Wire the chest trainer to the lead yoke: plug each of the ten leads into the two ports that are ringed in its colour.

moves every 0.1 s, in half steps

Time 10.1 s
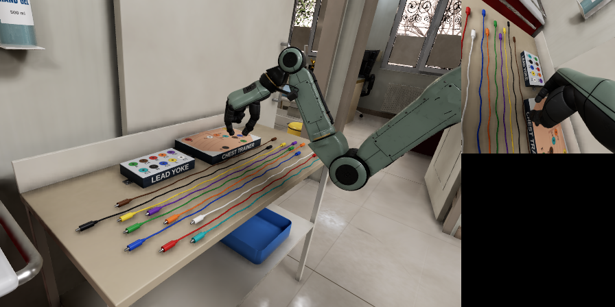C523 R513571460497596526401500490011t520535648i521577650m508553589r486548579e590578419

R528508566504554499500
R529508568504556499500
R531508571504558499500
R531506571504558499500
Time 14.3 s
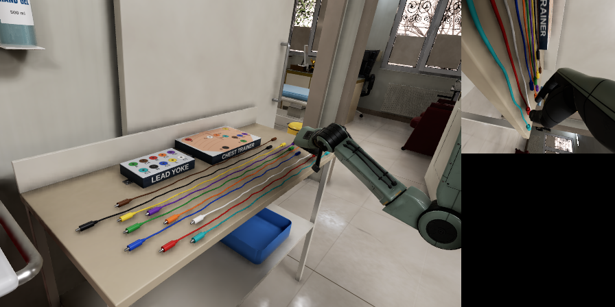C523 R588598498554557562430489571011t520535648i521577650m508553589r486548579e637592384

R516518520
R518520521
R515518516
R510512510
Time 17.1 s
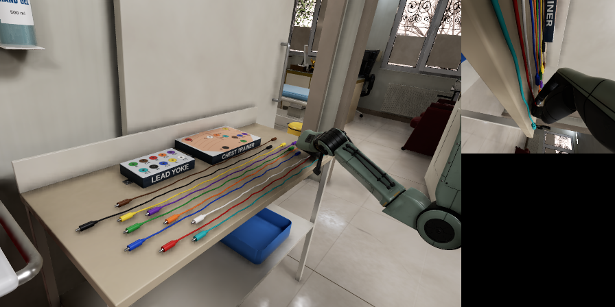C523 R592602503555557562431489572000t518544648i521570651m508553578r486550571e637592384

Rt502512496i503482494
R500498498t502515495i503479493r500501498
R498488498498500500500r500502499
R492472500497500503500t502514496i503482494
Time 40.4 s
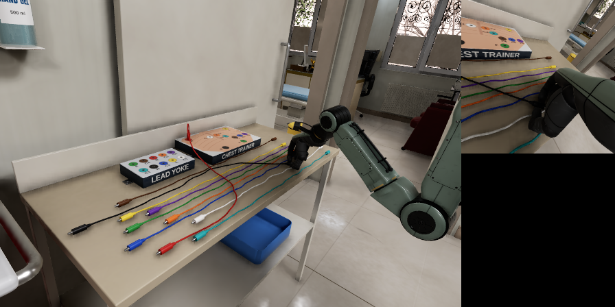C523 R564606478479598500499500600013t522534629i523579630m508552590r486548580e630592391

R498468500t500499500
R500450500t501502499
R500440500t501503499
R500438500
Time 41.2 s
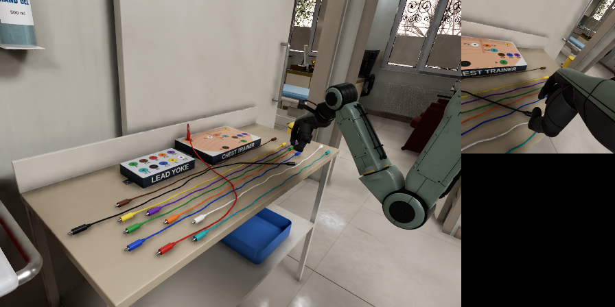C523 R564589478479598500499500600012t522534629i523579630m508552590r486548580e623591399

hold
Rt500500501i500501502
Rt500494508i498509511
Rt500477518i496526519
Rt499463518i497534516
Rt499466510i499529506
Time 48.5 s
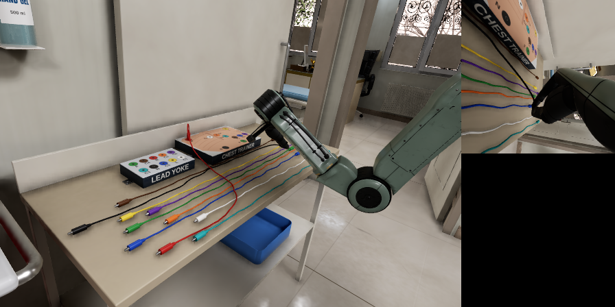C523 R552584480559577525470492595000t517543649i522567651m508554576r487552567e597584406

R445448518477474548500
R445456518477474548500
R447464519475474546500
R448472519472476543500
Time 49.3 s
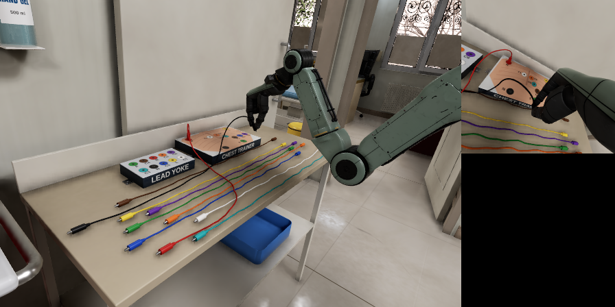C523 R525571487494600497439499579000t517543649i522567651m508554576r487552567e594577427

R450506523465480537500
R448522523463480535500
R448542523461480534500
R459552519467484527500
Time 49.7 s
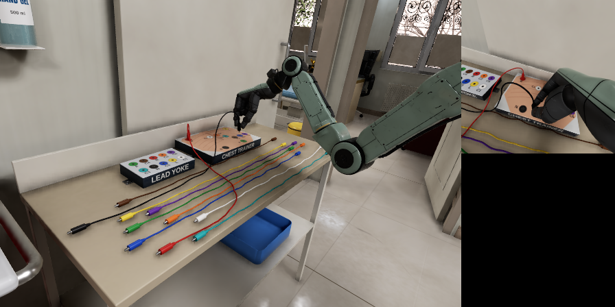C523 R513574490472590467427502568000t517543649i522567651m508554576r487552567e597574436

R472552514475490519500
R484544507485496511500
R493536503492498506500
R498524502
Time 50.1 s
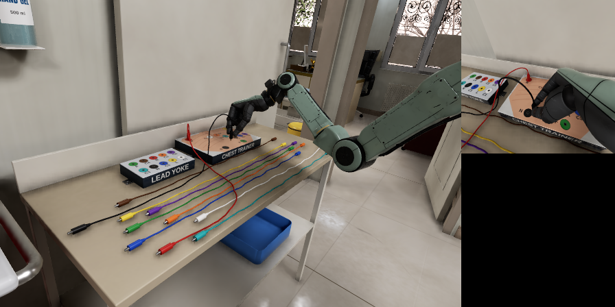C523 R508583491466582454422503563000t517543649i522567651m508554576r487552567e599573438

hold
R500504500
hold
hold
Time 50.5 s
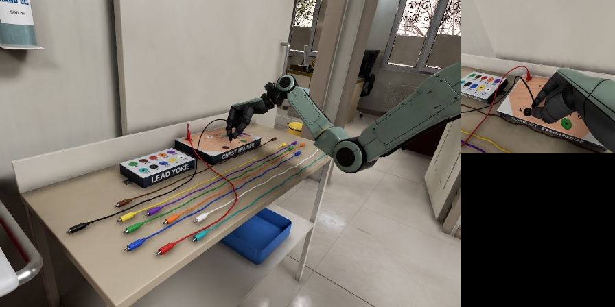C523 R508584492466582454423503563000t517543649i522567651m508554576r487552567e599574437

hold
hold
hold
hold
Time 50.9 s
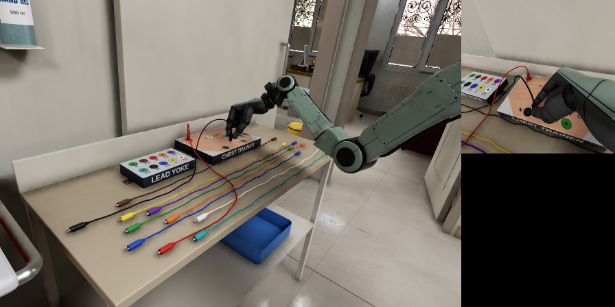C523 R508584492466582454423503563000t517543649i522567651m508554576r487552567e599574437

hold
hold
hold
hold
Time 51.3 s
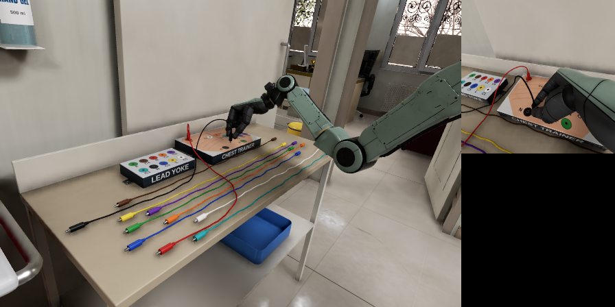C523 R508585492466582454423503563000t517543649i522567651m508554576r487552567e599574437

hold
R498500498
R490502490
R482504479498500502500
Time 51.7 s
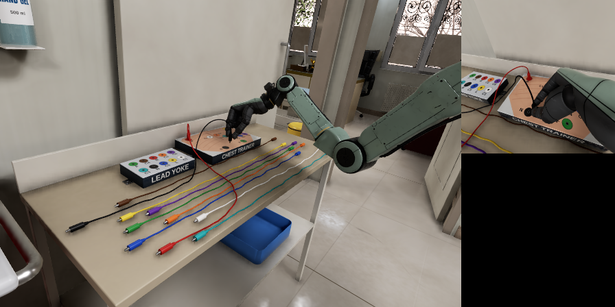C523 R508585491466582454423503563000t517543649i522567651m508554576r487552567e599574437

R482506479
R487508485
R494510492
R498510498
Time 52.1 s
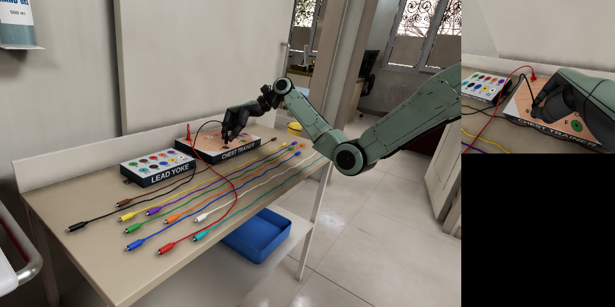C523 R504586487465581454423503563000t517543649i522567651m508554576r487552567e598575435

R500510500
R500510500
R500510500
R500510498
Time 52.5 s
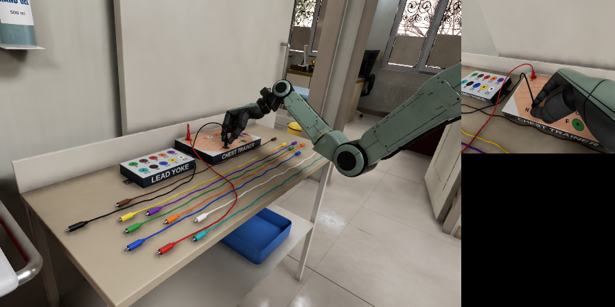C523 R504588487465581453423503563000t517543649i522567651m508554576r487552567e598575434

R500510498
hold
hold
R500508500t503521493i503479492
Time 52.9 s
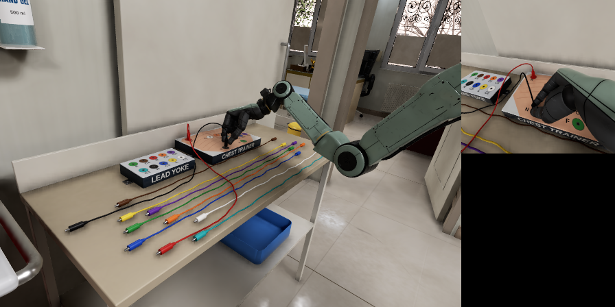C523 R504589487465581454423502563000t517543649i522567651m508554576r487552567e599575434

R500512500t503522492
R500514500i504479491
R500514498t504522492
R500514498
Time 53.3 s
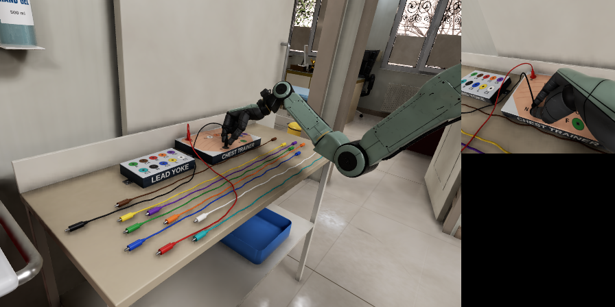C523 R504589488464581454423502563000t517543649i523566650m508554576r487552567e599575434

Ri503480492
hold
hold
R498514498
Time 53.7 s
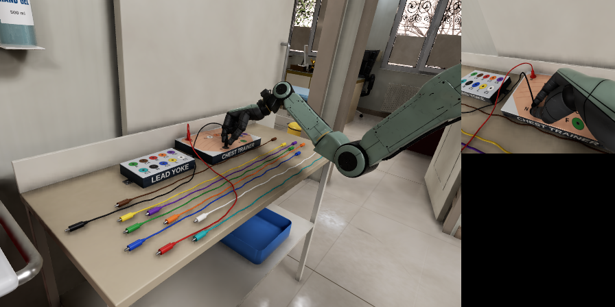C523 R505589488464581454423502563000t517543649i523566650m508554576r487552567e599575434

hold
hold
R500508498t503517495i502484494
R500502498t501506498i501495498
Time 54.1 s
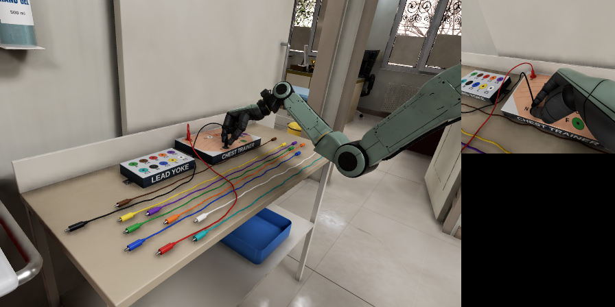C523 R505589488464581454423502563000t517543649i523567650m508554576r487552567e599575434

R500500500t500499500i500501500
R498500498
R499500496502500500500t501500500
R497498495503500503500t501499500i500501500
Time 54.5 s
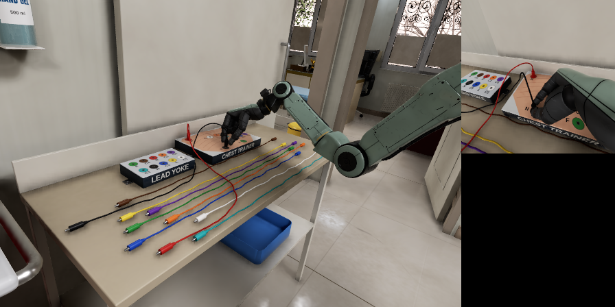C523 R505589487465581454423502563001t516542649i523569651m508554576r487552567e599576434

R495496495t501497500i500502500
R497498493502500502500t501494500i499506499m500499504r500498503
Rt502495499i498505499m500499507r500497507
Rt502498500m500500506r500497508
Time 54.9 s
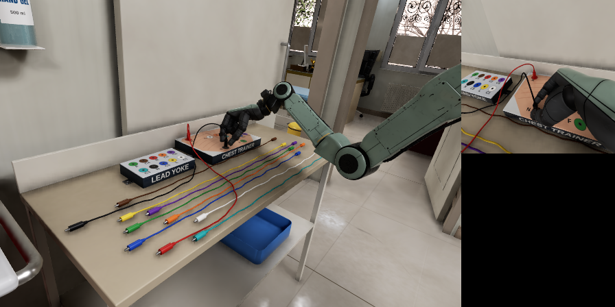C523 R504589486463582455423500563008t518536649i522574650m508553580r487550571e599576432

Rt501501500i499501500m500501505r500499507
Rt501502500m500501504r500500505
Rm500499507r500500504
Rt500505500i500496500
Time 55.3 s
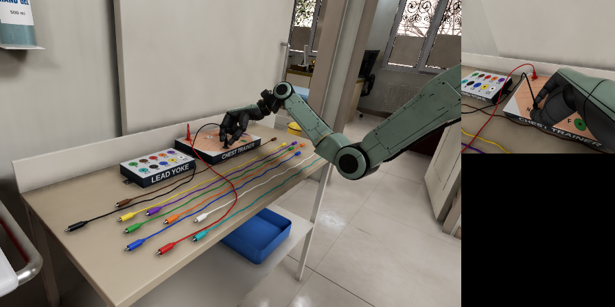C523 R504589486463581455423500563008t519537648i521575650m508553587r487549579e599576432

R498500502t500504500
Rt500504500i500496500
R500500500t500504500i500496500
Rt500499500i500495500
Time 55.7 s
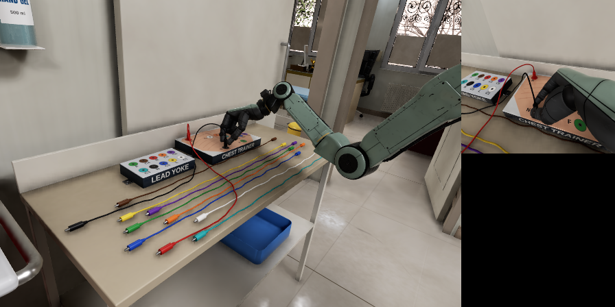C523 R504589486463581455423500563002t519541649i521571650m508553590r487549580e599576433

Rt501506498i501493498m500500499r500500499
Rt502520493i503480492m500500496r500500497
Rt504534486i506470485r500500496
Rt505536484i507468483m500500496r500500496
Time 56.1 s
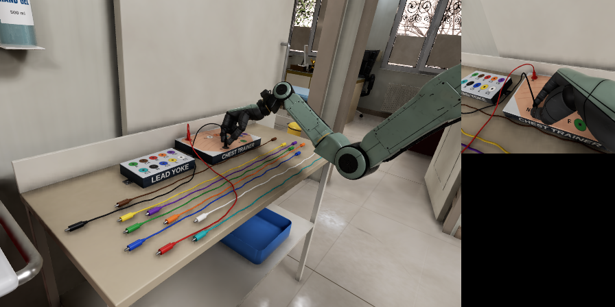C523 R504589486463581455423500563000t519542648i522568650m508553587r487549577e599576432

Rt505537483i507467483m500500496r500500497
Rm500500496r500500497
Rm500500496r500500497
Rm500500496r500501497
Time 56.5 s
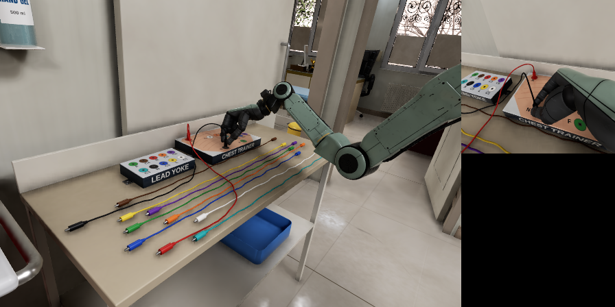C523 R504589486463582455423500563000t519543648i522568650m508553582r487549573e599576432

Rm500500496r500501497
R500502500
R500504502m500501497r500501497
hold
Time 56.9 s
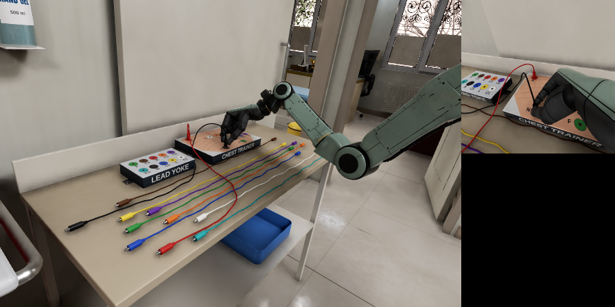C523 R504589486463581455423500563000t519543648i522568650m508553578r487550570e599576433

hold
R502510500m500500499r500501499
R502518500
R502522502
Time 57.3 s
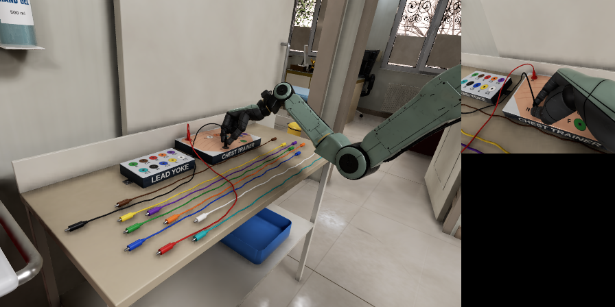C523 R504589486463581455423500563000t520543648i522568650m508554576r487551568e599576432

R502524500
hold
hold
hold
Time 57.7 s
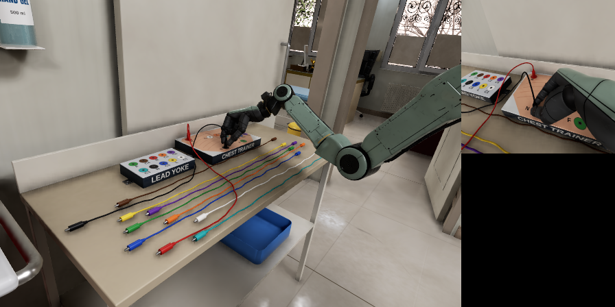C523 R504590487463581455423499563000t520543648i522568650m508554576r487551568e600577432

R502518500
R502520500
R500520498
R498522498
hold
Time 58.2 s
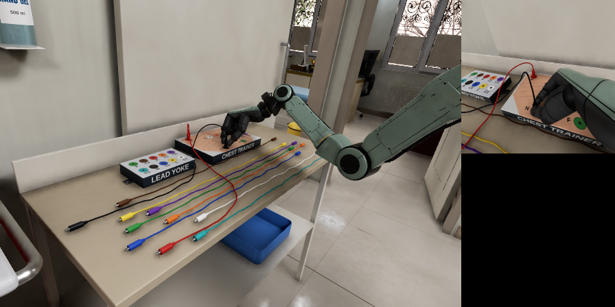C523 R504591487462581455423499563000t520543648i522568650m508554576r487551568e600577432

hold
hold
R500512498t501519494i503482493
R500504498t500501500i500499500
R498502498t500499500i500500499
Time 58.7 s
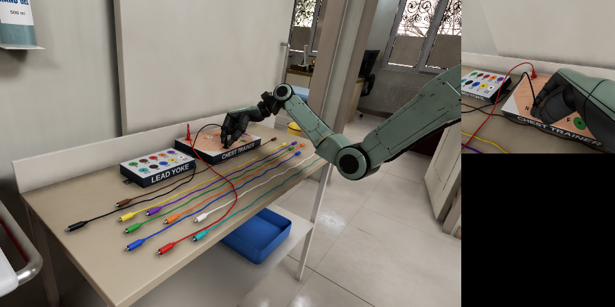C523 R504590487463581455423500563001t520542649i522569650m508554576r487551568e600577432

R500502498i500500499
R503496503t501500500i500500499
R507488506t501499500i500501500
R514480511502500498500t501496499i500503500
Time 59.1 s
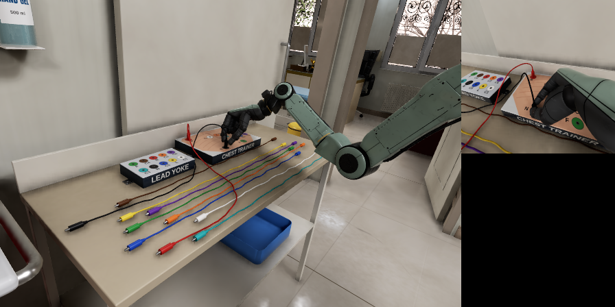C523 R505589487463581455423500563002t520541648i521571650m508554576r487551568e600576433

R523474518505500497500t500496499
R542464524510500494500t499497500m500500502r500499503
R559458530515500489500i499502501m500496505r500499506
R581458533522498483500m500500506r500499506
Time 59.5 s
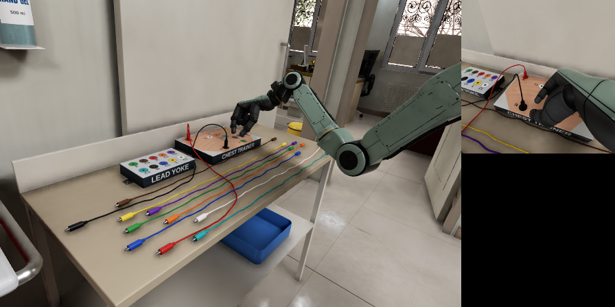C523 R516581494469588463423499564007t520537648i521575650m509551579r487550572e601575436

R599462533530498478500m500500505r500499507
R610472531534498475500m499503506r500499506
R613482528537496472500m499500507r500499505
R615488528540498470500
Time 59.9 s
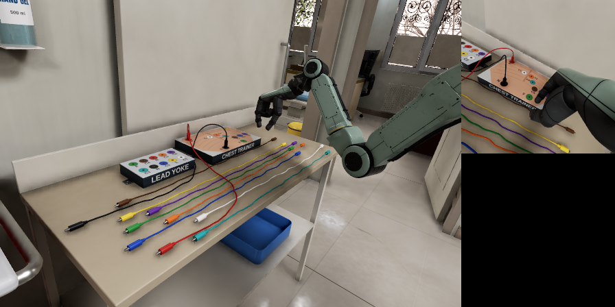C523 R541576502487598489421496562008t520537648i521575651m508553587r487549579e606577436

R615494526542498469500m500499503
R614502524544498469500
R614508524544500469500m500500501
R614516524546500468500
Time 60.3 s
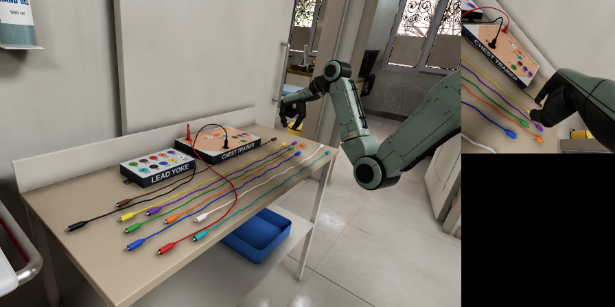C523 R567576509508597522420493560008t520537648i521575651m508552589r487549580e614582429

R613524526546500468500
R609534525546500468500
R603542526548502468500
R586550526544502471500
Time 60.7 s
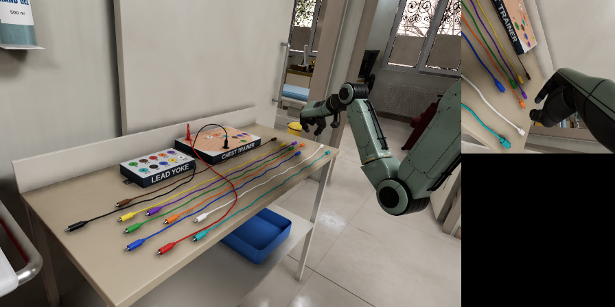C523 R592583516529579553419491558008t520537648i521575651m508552589r487549580e624590410

R568556526539502474500
R554556525534502479500
R535550518526500485500
R520540513519500490500
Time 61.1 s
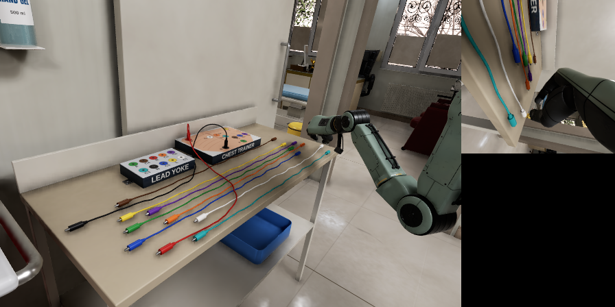C523 R602594521539562568418490556008t520537648i521575651m508552589r487549580e631592394

R510530509512500492500
R505520505505500495500
R502510502
hold
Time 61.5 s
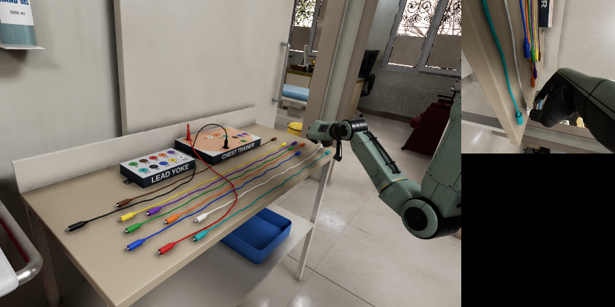C523 R603597522541558570418490556008t520537648i521575651m508552589r487549580e632592390

R500500500502500500500
hold
hold
R501508504t500502501i501495500
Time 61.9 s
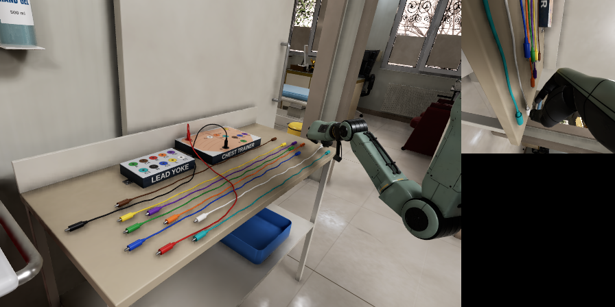C523 R603597522541557571418489556008t520537648i521575651m508552589r487549580e632592390

R505518507t500504501i501494500
R505520507t500504500
R503518505500500498500t500502499i500497499
R502514502t500505498i501495498m500500499r500500499
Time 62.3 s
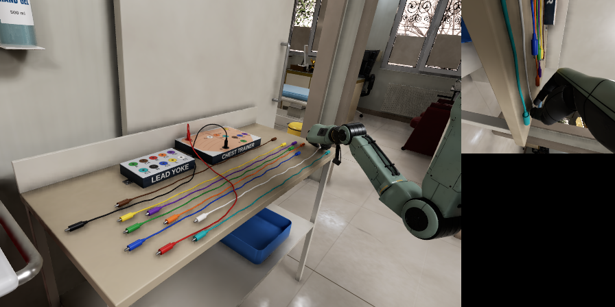C523 R604601524541557571418490556001t520541649i522569650m508552589r487549580e632592390

R500510500t500501500i499500500m500500501r500499500
Rt500499500i500501500m500500501
Rt500502499i500497499m500500499r500500499
Rt501508498i502491497m500499496r500500496
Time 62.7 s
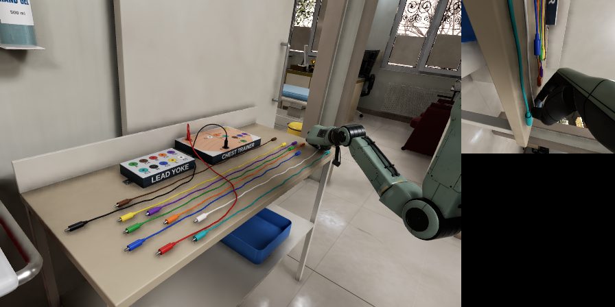C523 R604602524542557571418490556000t520544647i522566649m508552589r487548579e632592390

Rt501509498i502490497
Rt501505499i501495499m500500496r500500497
R500500502t500502499i500497499m500500499r500500499
R501500504t500498500i499504500m500500502r500500502
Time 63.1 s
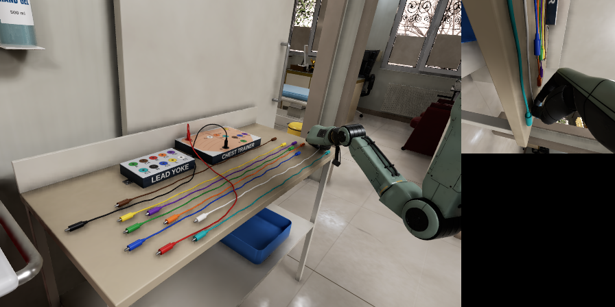C523 R604602524542557571418490556000t520545647i523564649m508552585r487548575e632592390

R505500507t500494501i499510501m500500504r500500504
R508500510t500493501i499510501r500500504
R509500514t500493501i499507501m500501502
R512502517t500494501
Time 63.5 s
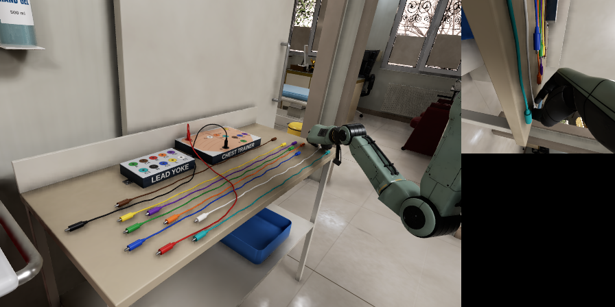C523 R606602527542557571418490556006t519538648i521574650m508552589r487548580e632592391

R509504512
R505506507
R503504505t502498501
R503504503t503499501
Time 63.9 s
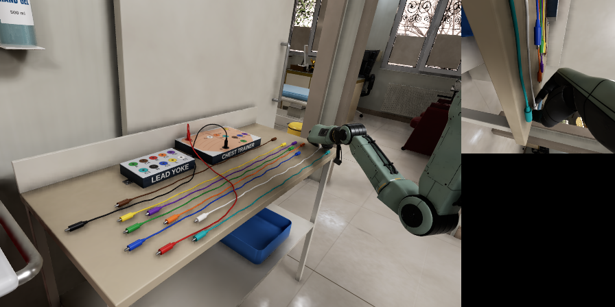C523 R607602528542557571418490556008t517536649i521574650m508553590r487548580e631592393

hold
Rt504499501
Rt504500500
Rt502505500i500497500
Rt502506500i500496500
Rt502506500i500496500
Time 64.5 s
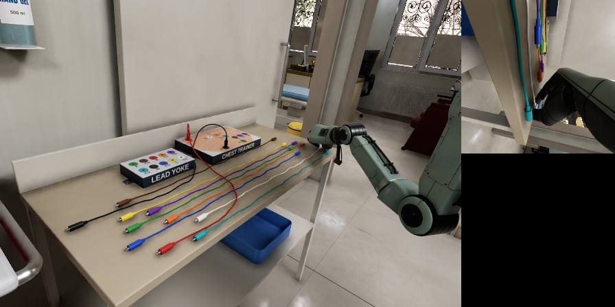C523 R607603528542557571418490556004t517539649i521572650m508553590r487548580e631592393

Rt503506500i501496500
Rt503506500i501495500
Rt503503499i500498499
Rt503507498i501494498m500500498r500500498
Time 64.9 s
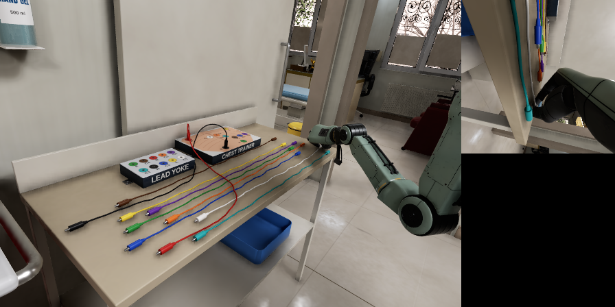C523 R607603528542557571418490556000t517542649i522570651m508553590r487548580e631592393

Rt503511496i501490496m500500496r500500496
Rt504513496i502489496
Rt503512496i502489496m500500496r500500496
Rm500500496r500500497
